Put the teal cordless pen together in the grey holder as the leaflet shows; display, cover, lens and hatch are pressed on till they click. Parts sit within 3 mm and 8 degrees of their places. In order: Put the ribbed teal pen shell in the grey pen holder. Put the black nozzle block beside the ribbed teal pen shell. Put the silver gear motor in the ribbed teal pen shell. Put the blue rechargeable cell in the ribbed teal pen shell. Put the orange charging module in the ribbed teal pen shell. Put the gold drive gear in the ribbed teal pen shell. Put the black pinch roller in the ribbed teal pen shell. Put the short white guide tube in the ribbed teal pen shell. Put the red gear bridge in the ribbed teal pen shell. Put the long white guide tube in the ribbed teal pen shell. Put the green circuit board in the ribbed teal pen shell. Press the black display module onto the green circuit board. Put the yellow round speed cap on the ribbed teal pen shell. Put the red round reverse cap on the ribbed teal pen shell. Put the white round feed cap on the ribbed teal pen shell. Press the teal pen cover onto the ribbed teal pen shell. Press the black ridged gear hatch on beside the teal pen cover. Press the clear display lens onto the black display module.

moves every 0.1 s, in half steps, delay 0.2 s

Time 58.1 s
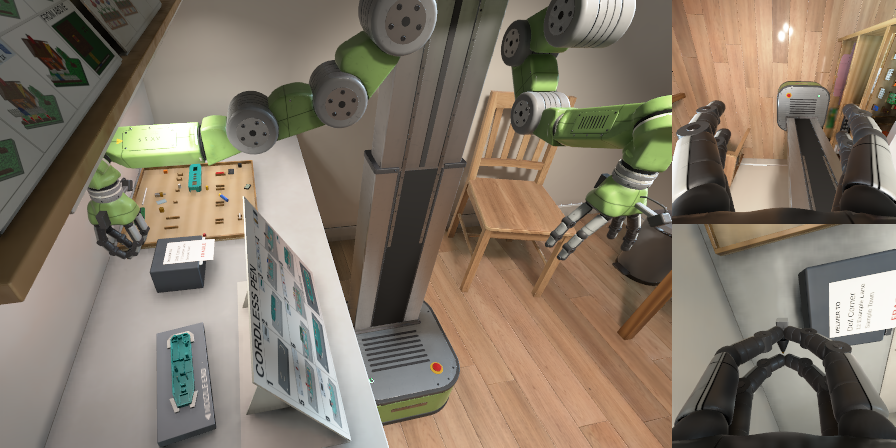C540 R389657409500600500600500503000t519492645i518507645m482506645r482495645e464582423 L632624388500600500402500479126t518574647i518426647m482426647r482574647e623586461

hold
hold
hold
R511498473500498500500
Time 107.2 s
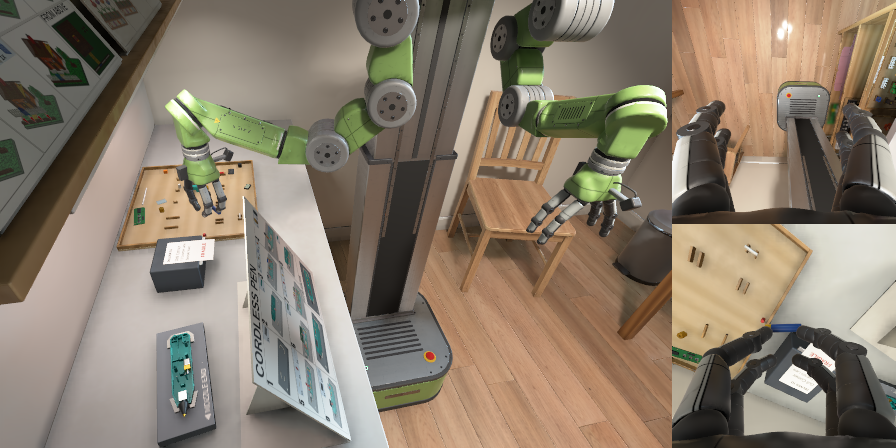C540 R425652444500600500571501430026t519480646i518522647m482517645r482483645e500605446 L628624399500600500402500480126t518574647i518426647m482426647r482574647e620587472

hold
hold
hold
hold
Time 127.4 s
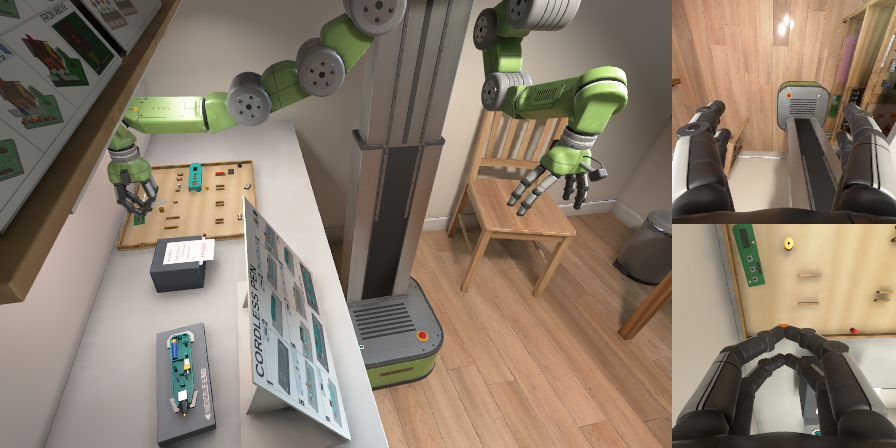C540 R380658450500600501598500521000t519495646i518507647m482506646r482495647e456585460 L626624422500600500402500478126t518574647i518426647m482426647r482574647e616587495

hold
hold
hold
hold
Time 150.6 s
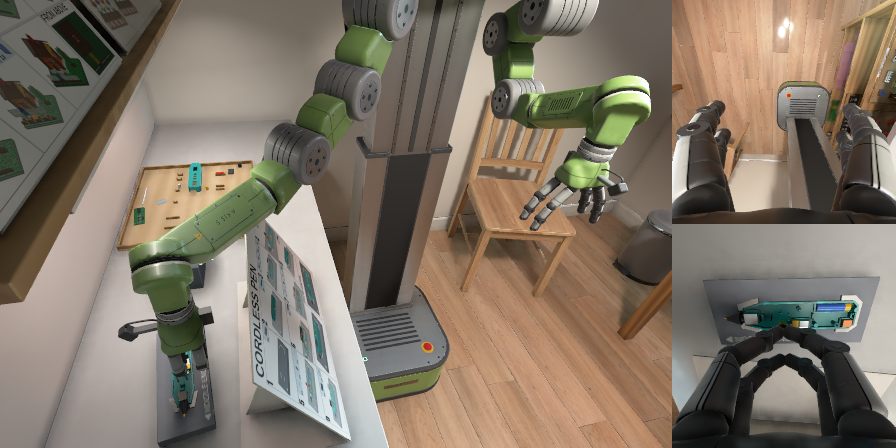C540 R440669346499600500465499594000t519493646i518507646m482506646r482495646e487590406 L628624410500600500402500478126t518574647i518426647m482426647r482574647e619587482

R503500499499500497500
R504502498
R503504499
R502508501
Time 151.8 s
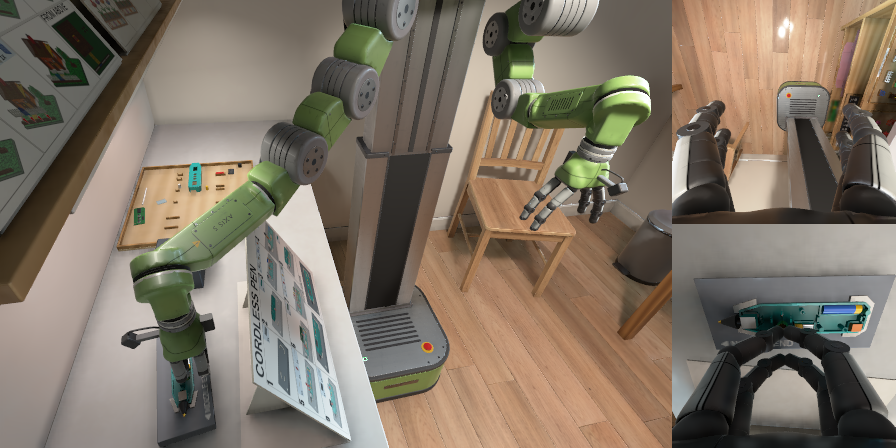C540 R441673346501600500465500594000t519493646i518507646m482506646r482495646e485589405 L628624410500600500402500478126t518574647i518426647m482426647r482574647e619587482

hold
Rt500508496i500488494m500489495r500510495
Rt500503498i500494497m500495498r500504498
Rt500499500i500500499m500501500r500498500
Rt500497501i500503501m500504501r500495501
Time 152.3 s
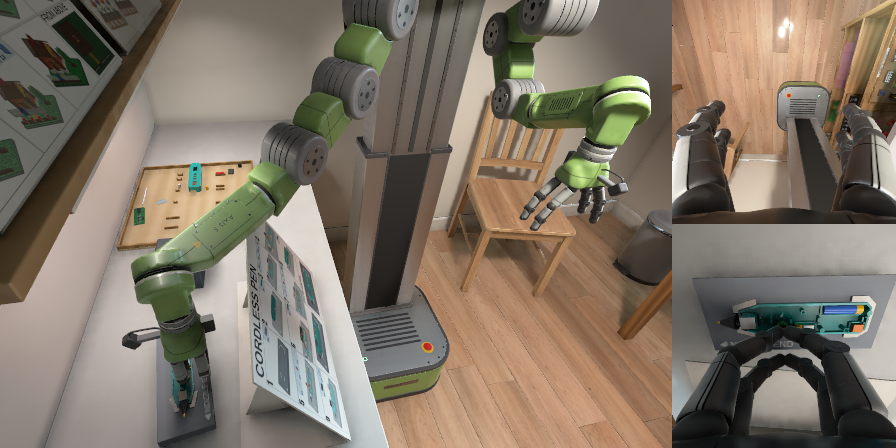C540 R441674346500600500465500594000t519493646i518507646m482506646r482495646e485589405 L628624410500600500402500478126t518574647i518426647m482426647r482574647e619587482

Ri500503501
Rt500497500
R502496501i500501500r500499500
R502492501
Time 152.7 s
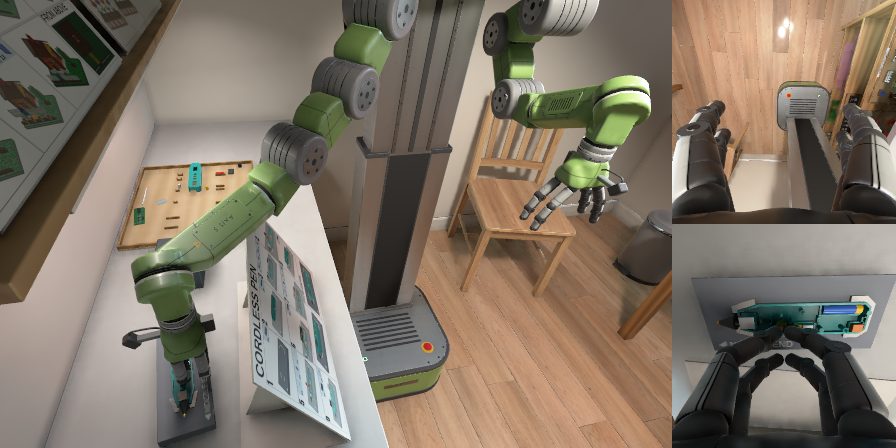C540 R441674346500600500465500594002t519491647i518509647m482509646r482491647e485589405 L628624410500600500402500478126t518574647i518426647m482426647r482574647e619587482

R502486501t500501500
R501480503t500501500
R501480503
hold
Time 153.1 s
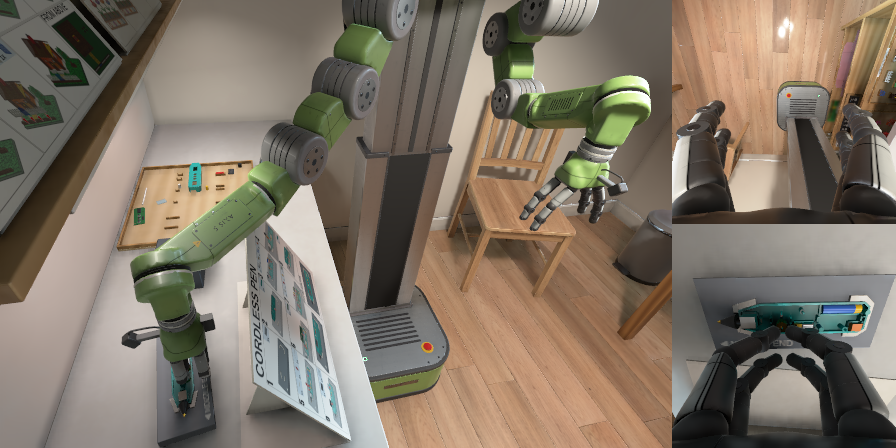C540 R441673346501600500466500594005t519489646i518510647m482510647r482490647e486589405 L628624410500600500402500478126t518574647i518426647m482426647r482574647e619587482

R503494502
R503498502
hold
hold
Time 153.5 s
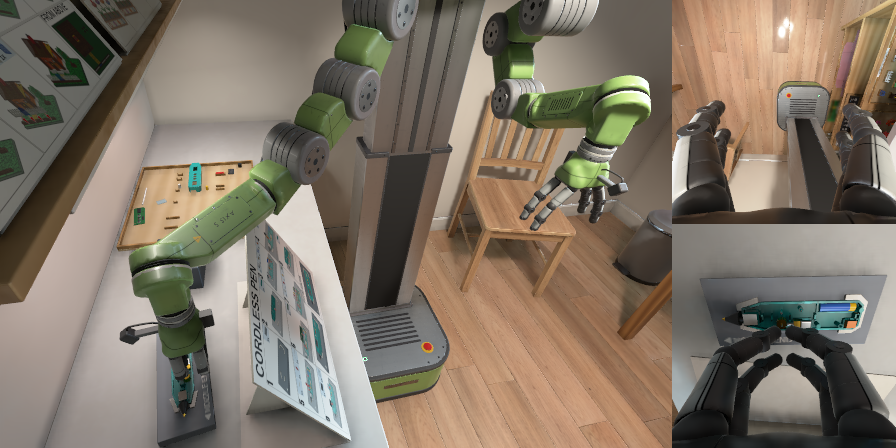C540 R441670346500600500465500594004t519490646i518510647m482510647r482490647e486589406 L628624410500600500402500478126t518574647i518426647m482426647r482574647e619587482

R501474503t500499500i500501500m500501500r500499500
R501448503
R501434503
R502434504
R502440504
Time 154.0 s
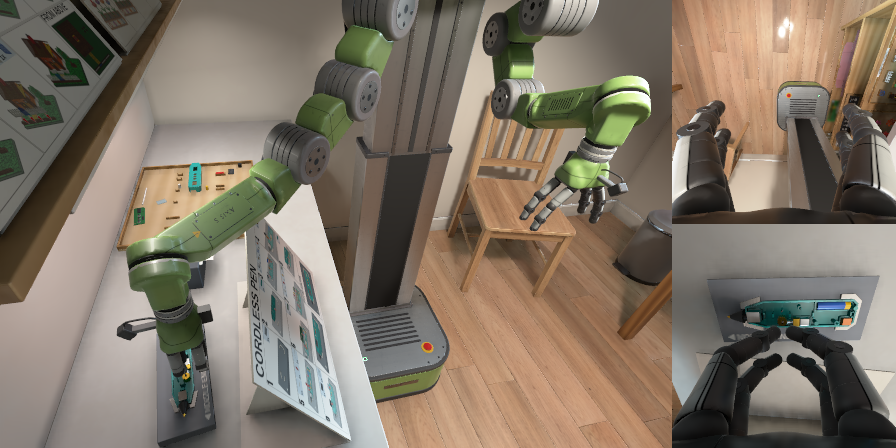C540 R441665346500600500465500594005t519489646i518510647m482511647r482490647e487589407 L628624410500600500402500478126t518574647i518426647m482426647r482574647e619587482

R502450501
R500470500
hold
hold
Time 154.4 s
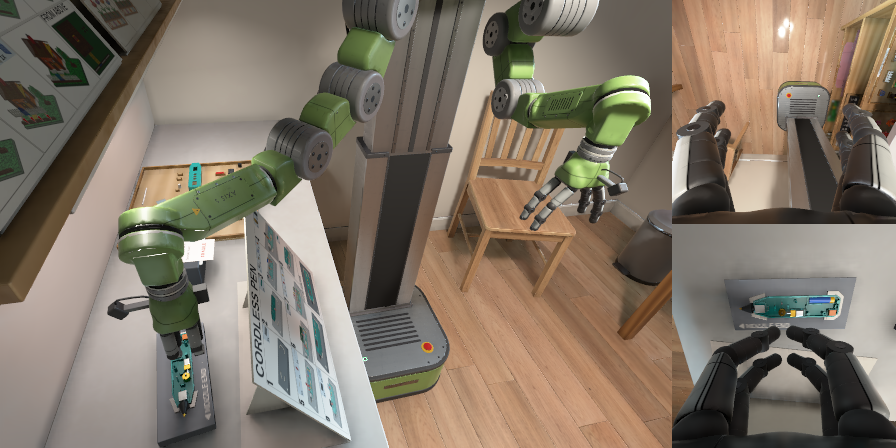C540 R441653346500600500465500594006t519489646i518511647m482511647r482489647e487588408 L628624410500600500402500478126t518574647i518426647m482426647r482574647e619587482

hold
B495500500
B487500500
B477500500
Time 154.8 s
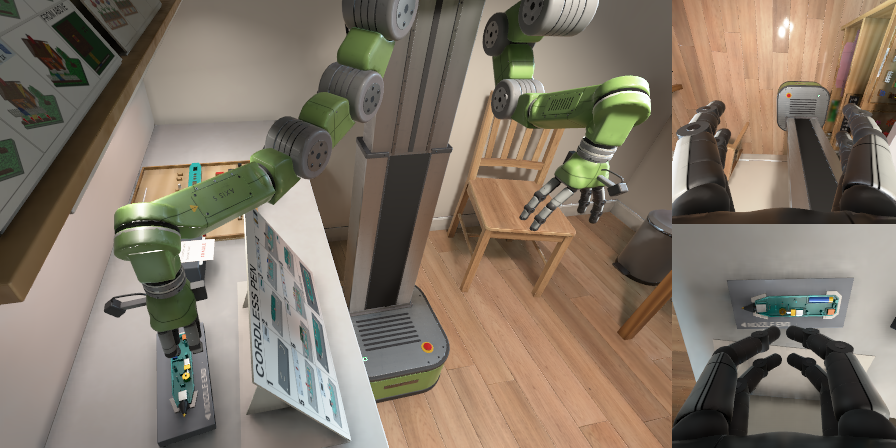C540 R441652346500600500465500594006t519489646i518511647m482511647r482489647e487587407 L628624410500600500402500478126t518574647i518426647m482426647r482574647e619587482

B467500500
B458500499
B451500499
R503496507 B445500499
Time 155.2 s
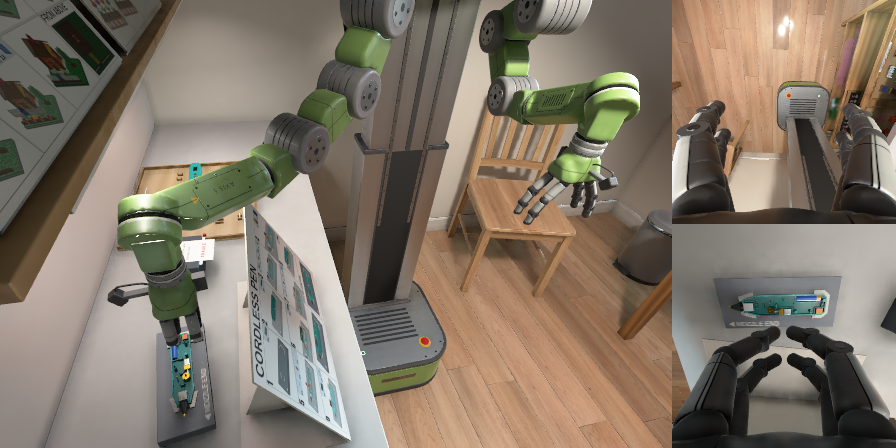C540 R439653351500600501465500594006t519489646i518511647m482511647r482489647e485587416 L627624415500600500402500478126t518574647i518426647m482426647r482574647e617587491

B439500499
B435500499
B432500499
B431500499
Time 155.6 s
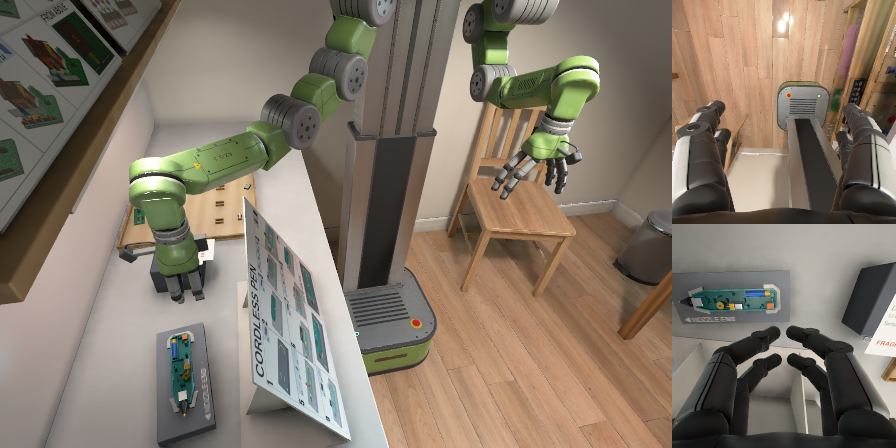C540 R433652377500600500466500594006t519489646i518511647m482511647r482489647e480587439 L621624441500600500402500478126t518574647i518426647m482426647r482574647e612587513

B431500499
B433500499
B435500499
B439500500
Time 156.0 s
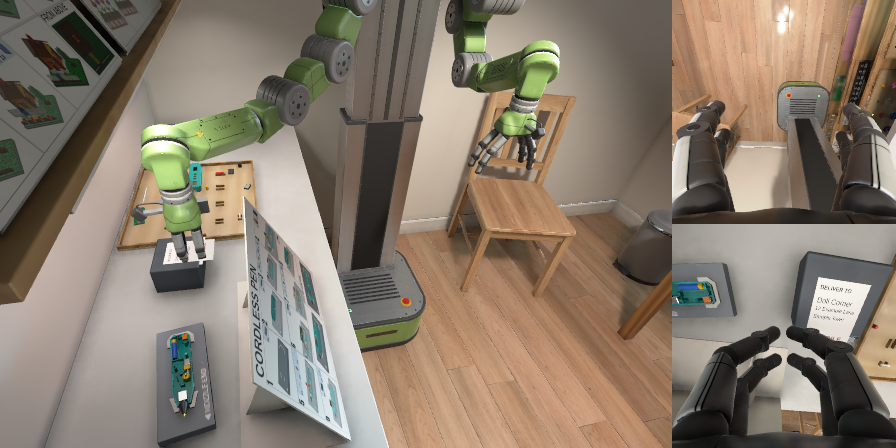C540 R427652406500600500466500594006t519489646i518511647m482511647r482489647e474587467 L614624469500600500402500479126t518574647i518426647m482426647r482574647e606587541

B445500500
B452500499
B460500499
B469500500
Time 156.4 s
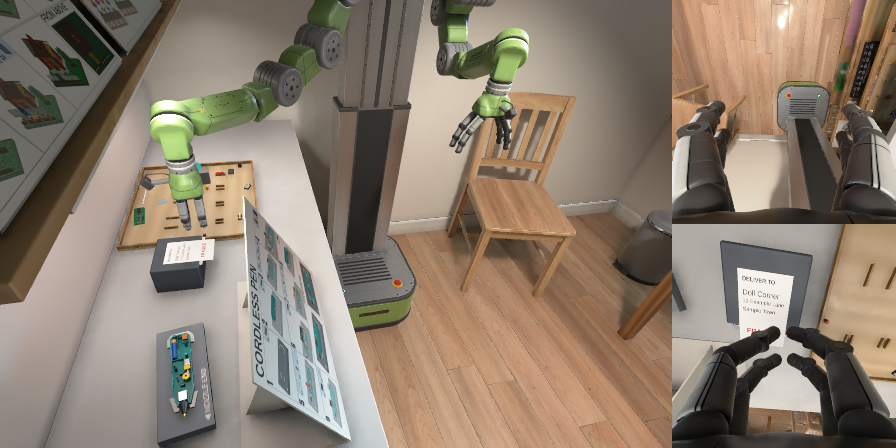C540 R421652432501600500466500594006t519489646i518511647m482511647r482489647e468587493 L608624495500600500402500479126t518574647i518426647m482426647r482574647e600587566

B478500500
B488500500
hold
hold
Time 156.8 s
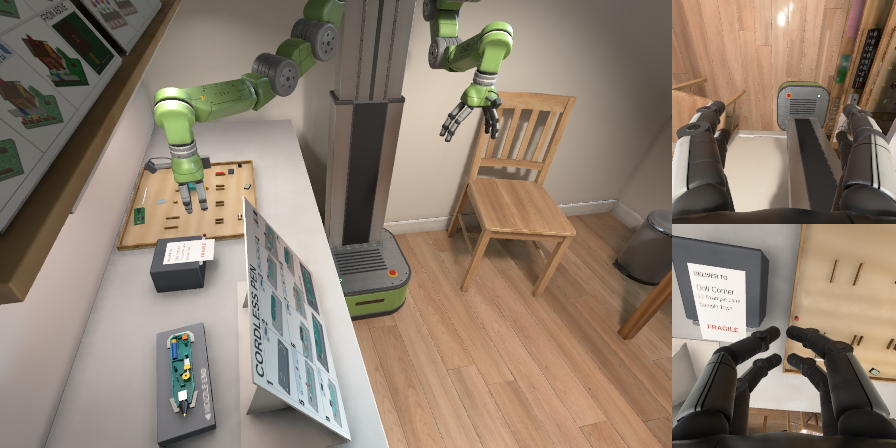C540 R418652445501600500466501594006t519489646i518511647m482511647r482489647e465587507 L605623508500600500402500479126t518574647i518426647m482426647r482574647e597587580

hold
hold
hold
hold
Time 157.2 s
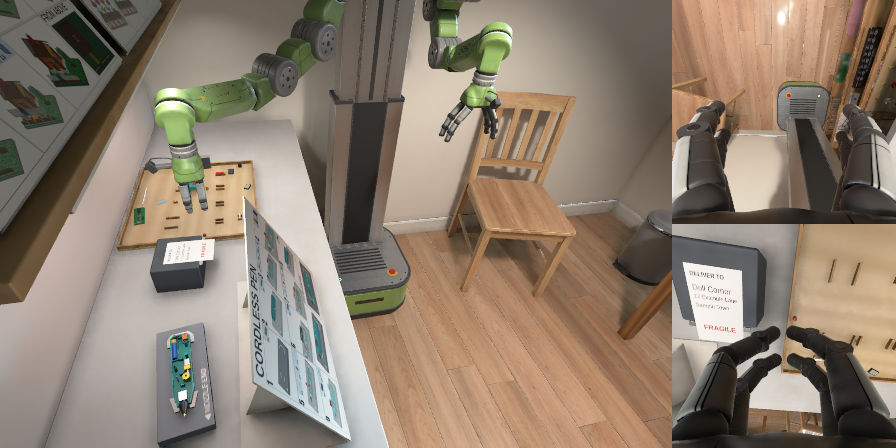C540 R418652446500600500466500594006t519489646i518511647m482511647r482489647e465587507 L605624508500600500402500479126t518574647i518426647m482426647r482574647e597587581

hold
hold
hold
R504502527500514500500
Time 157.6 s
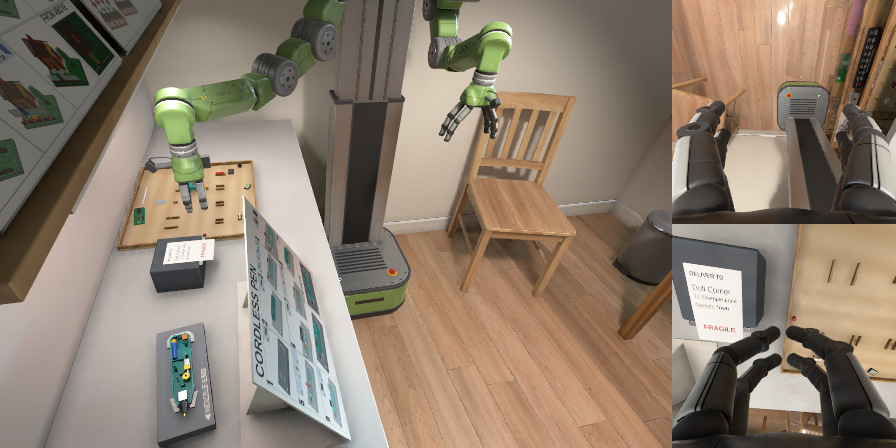C540 R417652447500600500466500594006t519489646i518511647m482511647r482489647e465587508 L605624509500600500402500479126t518574647i518426647m482426647r482574647e597587581

R505504557500530500500
R506508584500544500500
R506508598500552500500
R508512609500558500500
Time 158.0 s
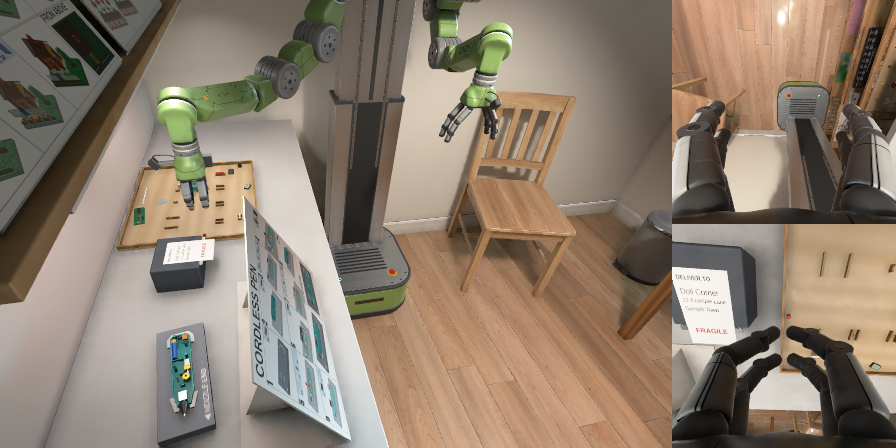C540 R418653451500600500476500597006t519489646i518511647m482511647r482489647e466591512 L605624508500600500402500479126t518574647i518426647m482426647r482574647e597587581

R508514614501562498500
R506514615503566499500
R506514615503566499500
R506514615503564499500
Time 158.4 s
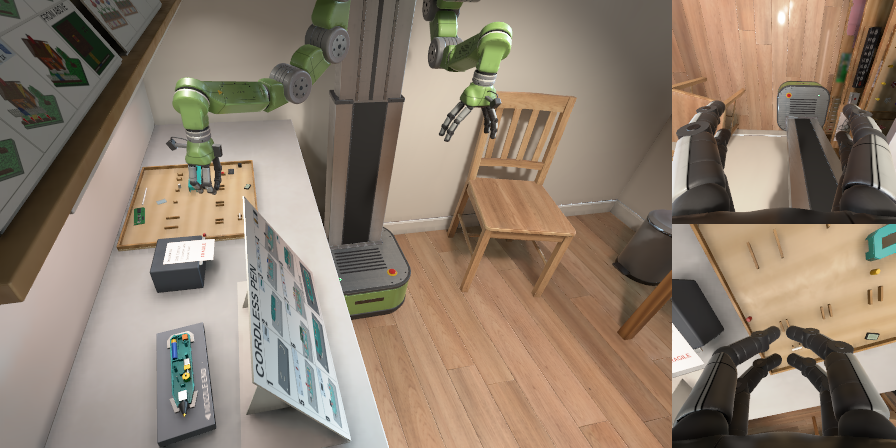C540 R419655470500600499511501599006t519489646i518511647m482511647r482489647e474600528 L605624509500600500402500479126t518574647i518426647m482426647r482574647e597587581

R506514615501564498500
R505514617501564498500
R507514618501566498500
R505514617503566499500
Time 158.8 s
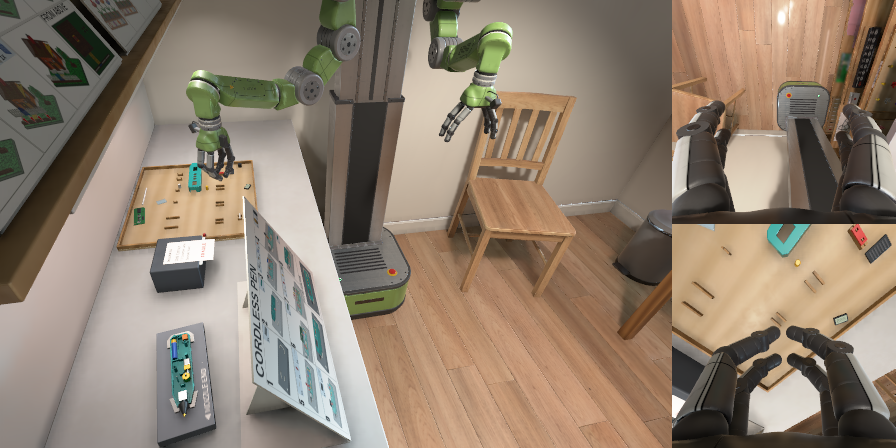C540 R420658497500600499560501580006t519489646i518511647m482511647r482489647e482606542 L605624509500600500402500479126t518574647i518426647m482426647r482574647e597587581

R506516615503564499500
R506516613503562499500
R507516608503560499500
R506518595503554499500
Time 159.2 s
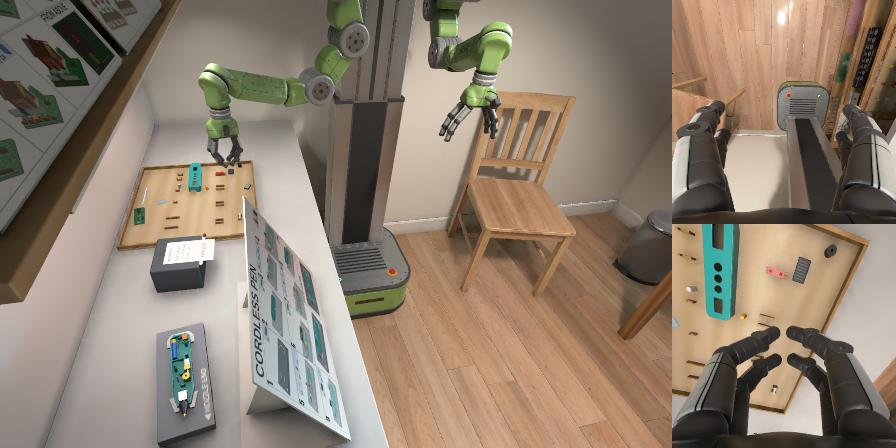C540 R421661521500600499590501544006t519489646i518511647m482511647r482489647e491609551 L605624509500600500402500479126t518574647i518426647m482426647r482574647e597587581

R504520583502546501500
R504526565502536501500
R504530548503526499500
R502530526
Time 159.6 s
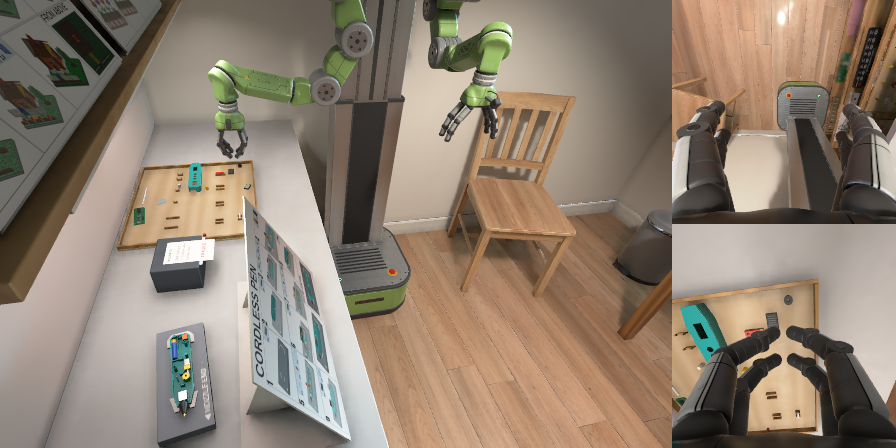C540 R422665541500600499600500507006t519489646i518511647m482511647r482489647e497610554 L605624509500600500402500479126t518574647i518426647m482426647r482574647e597587581

R500528510500504500500
R502518501
R502506501
hold
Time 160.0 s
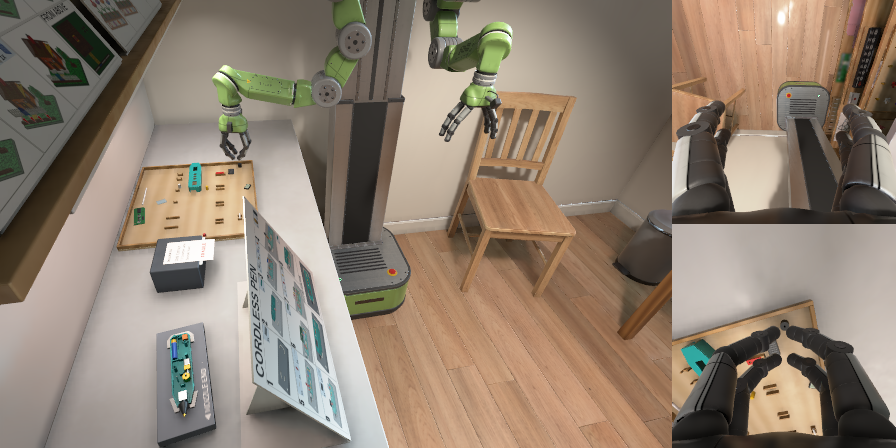C540 R422671548500600500600500495006t519489646i518511647m482511647r482489647e498612554 L605624509500600500402500479126t518574647i518426647m482426647r482574647e597587581

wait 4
R500500500
hold
R500500500
hold
hold
R502508494
R503518488
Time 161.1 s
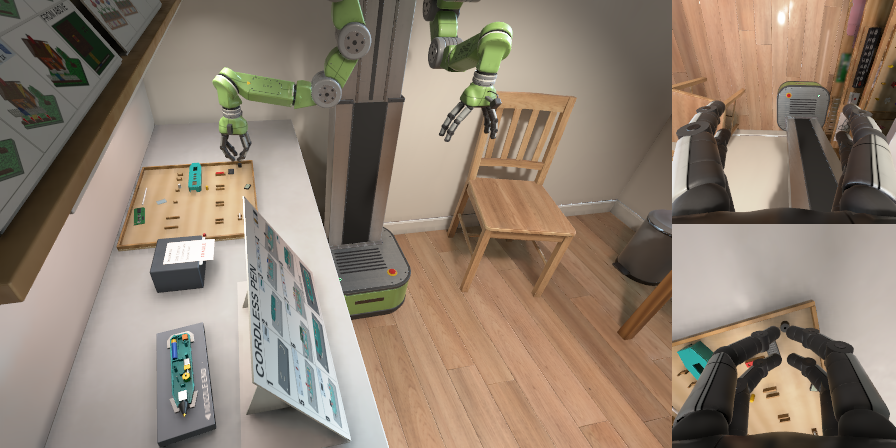C540 R422672548500600500600500495006t519489646i518511647m482511647r482489647e498612554 L605624509500600500402500479126t518574647i518426647m482426647r482574647e597587581

R502524489
R501524496502500501500
R501520498
R503516499
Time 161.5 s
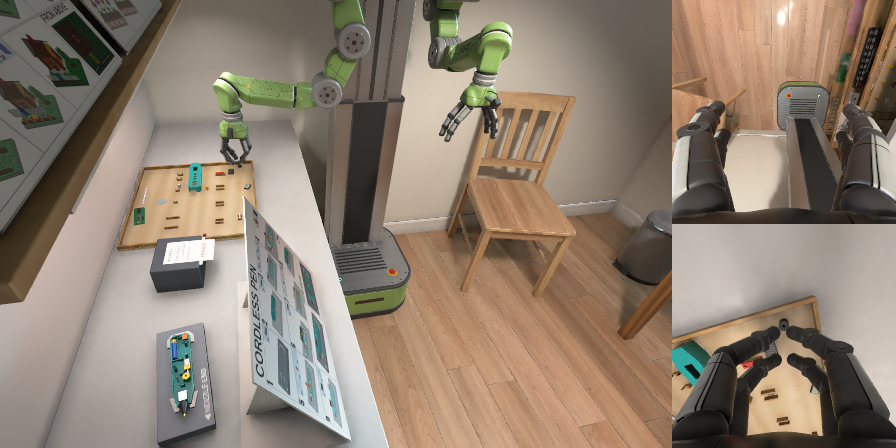C540 R422675546500600500600500495006t519489646i518511647m482511647r482489647e498613554 L605624509500600500402500479126t518574647i518426647m482426647r482574647e597587581

hold
R501502503
hold
hold
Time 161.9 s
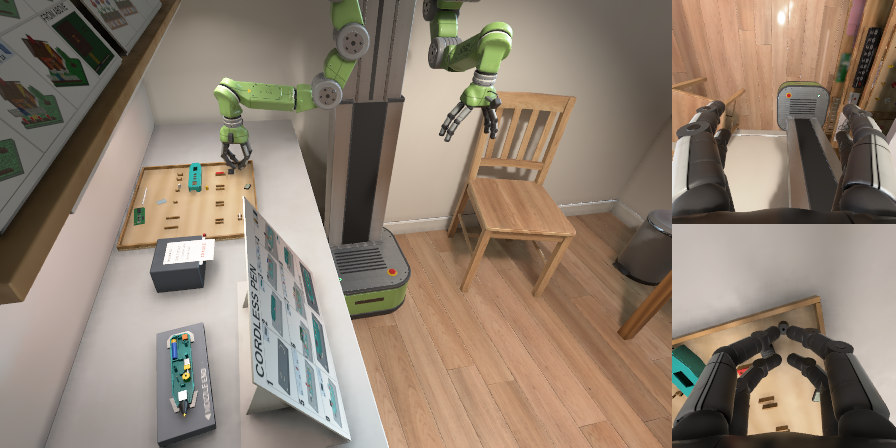C540 R422679545500600500600500495006t519489646i518511647m482511647r482489647e499613554 L605624509500600500402500479126t518574647i518426647m482426647r482574647e597587581

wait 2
R500500500
R500502500
hold
R502502501t500505500i500495500m500495500r500505500
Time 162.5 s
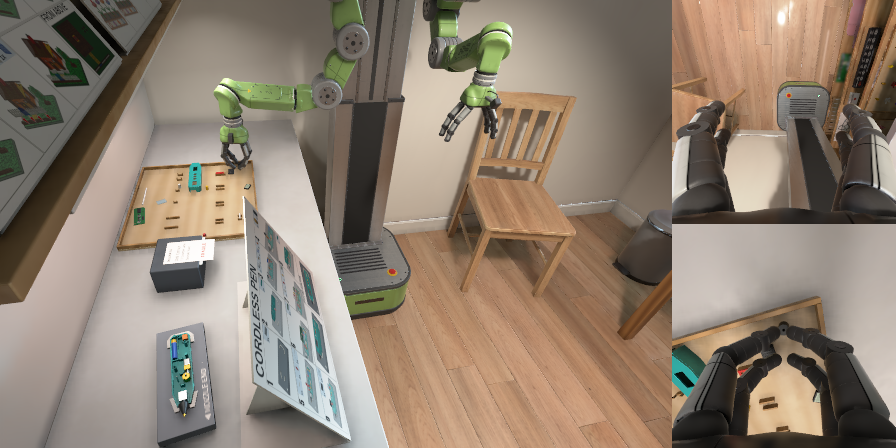C540 R422679546499600500600501495006t519489646i518511647m482511647r482489647e499613554 L605624509500600500402500479126t518574647i518426647m482426647r482574647e597587581

hold
Rt500499500i500495500m500495500r500505500
Rt500503499i500496499m500497499r500503499
Rt500506497i500491496m500492496r500508496
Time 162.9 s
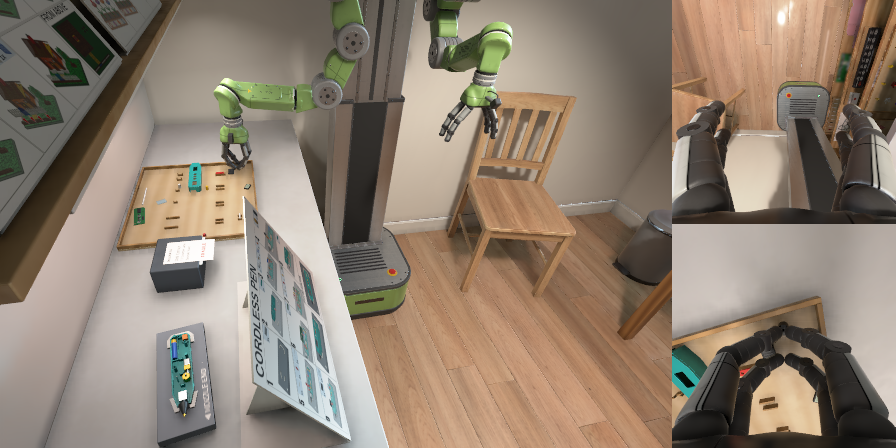C540 R422679546499600501600501495002t519491647i518509647m482508647r482492647e499613554 L605624509500600500402500479126t518574647i518426647m482426647r482574647e597587581

Rt500511496i500487494m500488494r500513494
Rt500510496i500486493m500487493r500513493
Rm500487494
hold
hold
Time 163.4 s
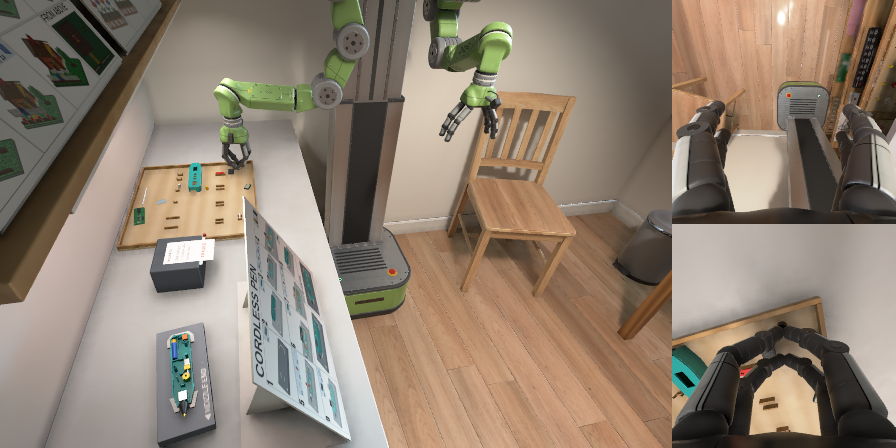C540 R422679546499600501600501495000t519493646i518507646m482506646r482495646e499613554 L605624509500600500402500479126t518574647i518426647m482426647r482574647e597587581

R502488501
R502472501
R500450500500506500500
R501434498498516499500
R499418487498526499500
